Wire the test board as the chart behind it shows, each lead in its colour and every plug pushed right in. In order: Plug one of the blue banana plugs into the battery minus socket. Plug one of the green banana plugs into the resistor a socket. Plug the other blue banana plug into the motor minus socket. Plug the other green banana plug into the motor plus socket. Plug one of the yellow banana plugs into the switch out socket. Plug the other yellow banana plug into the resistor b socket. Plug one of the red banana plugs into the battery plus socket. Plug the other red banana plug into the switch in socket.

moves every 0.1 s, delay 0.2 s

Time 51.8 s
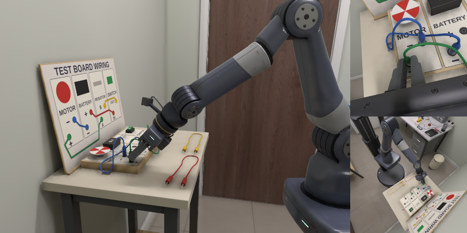C515 R468577426432572515522501598010e575483422

R501504501
R501501501
R501499501
R501498501
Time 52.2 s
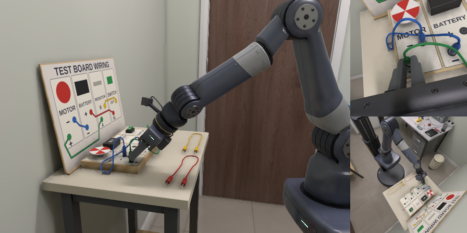C515 R468577426433573515522500598010e575483422

hold
hold
R501498501500500500515
hold
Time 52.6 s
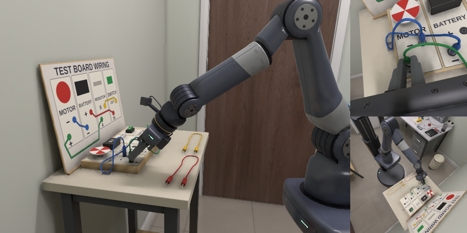C515 R468577426434574515522500598010e575483422

hold
hold
hold
R501500500
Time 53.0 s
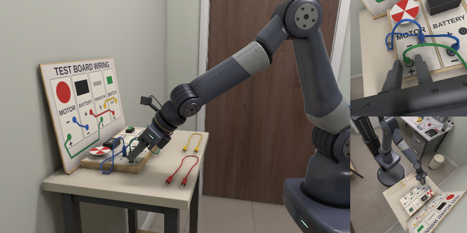C515 R468577426434574515522500598025e575483422

R504497499
R508492499
R516484499499501501500
R525477500496502501500
R531475504490505500500
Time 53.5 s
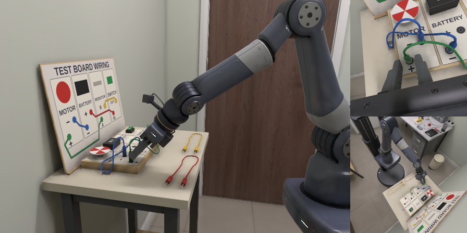C515 R471574426434573515522500597025e577482422

R532479510481509499500
R529486515476511499500
R526490519475511498500
R523494521474511496500
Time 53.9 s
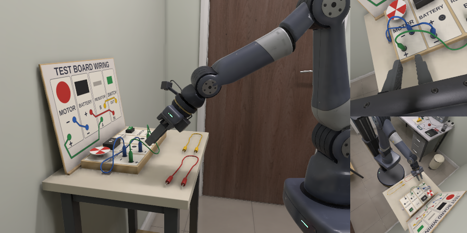C515 R483565428435575506532520593025e591476424

R521496523473511495500
R520497524474510494500
R519496524474510492500
R519495524474510489500
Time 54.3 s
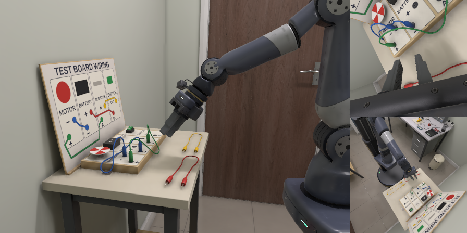C515 R493563438438578487547550573025e600474429

R519496524475510487500
R520497525476510486500
R520497525478510484500
R520497525479509482500
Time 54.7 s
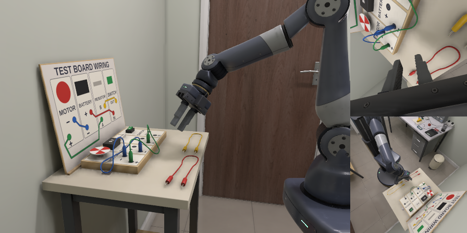C515 R502561449447578466566563542025e599474434

R520497526481509481500
R520498527482510479500
R520498527483510478500
R520502527484511478500
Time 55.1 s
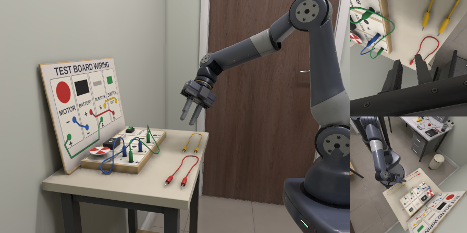C515 R511560460461576448585551512025e594477443

R520508526486511477500
R517517519488510478500
R511526509490509480500
R505529501493507485500
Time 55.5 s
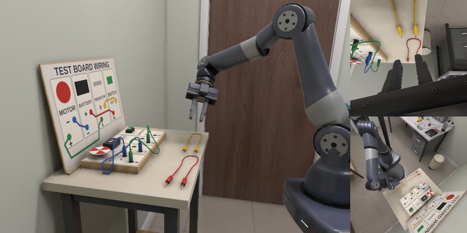C515 R520562472477573436597520488025e588482454

R501526496496504491500
R500517496
R500508498
hold
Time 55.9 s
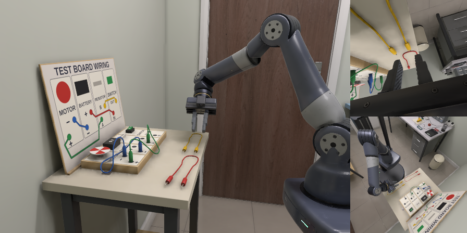C515 R521574472485570430598500478025e582488461

R501499499500500500500
hold
R499502496
R498507489500501500500
R497511484
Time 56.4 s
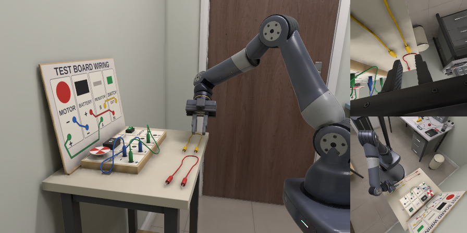C515 R521575471485570430598500478025e581488462

R497513483500501500500
R497515484
R498515486
R498513489
